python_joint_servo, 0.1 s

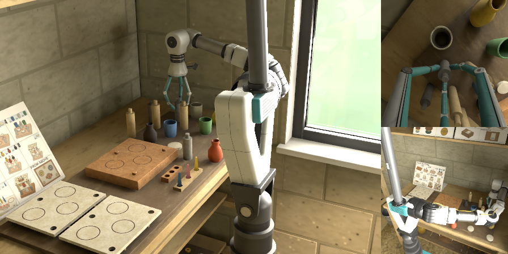R joints 68 68 -49 68 -106 100 67, 562 -551 81, 0 0 -100, -30 95 0, 29, tips 0 -20 199, 19 10 199, -18 11 199. Torso joints 290. Base. Camera -429 1189 887, 43 -80 -41, -88 -47 -2
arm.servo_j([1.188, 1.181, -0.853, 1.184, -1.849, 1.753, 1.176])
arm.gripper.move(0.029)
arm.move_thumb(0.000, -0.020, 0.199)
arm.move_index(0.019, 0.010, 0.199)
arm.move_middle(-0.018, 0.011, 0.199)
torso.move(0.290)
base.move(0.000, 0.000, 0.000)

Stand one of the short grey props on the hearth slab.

arm.servo_j([1.259, 1.177, -0.841, 1.199, -1.859, 1.838, 1.188])
arm.gripper.move(0.014)
arm.move_thumb(0.000, -0.011, 0.196)
arm.move_index(0.007, 0.004, 0.196)
arm.move_middle(-0.006, 0.003, 0.196)
